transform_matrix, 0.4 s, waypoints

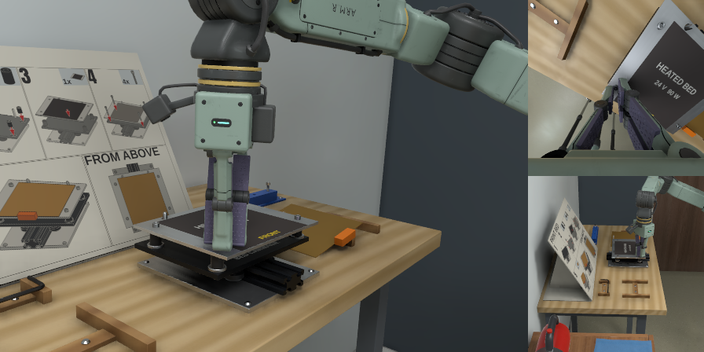R 359 541 82, 0 1 -100, 95 -31 0, 6. Base. Camera -159 628 259, 95 -24 -21, -23 -97 5
matrix: 0.309 0.951 0.000 0.359 0.951 -0.309 0.005 0.541 0.005 -0.002 -1.000 0.082; gripper: 0.006
base: 0.000 0.000 0.000

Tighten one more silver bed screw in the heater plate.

matrix: 0.959 0.284 0.004 0.356 0.284 -0.959 0.003 0.544 0.005 -0.001 -1.000 0.082; gripper: 0.000
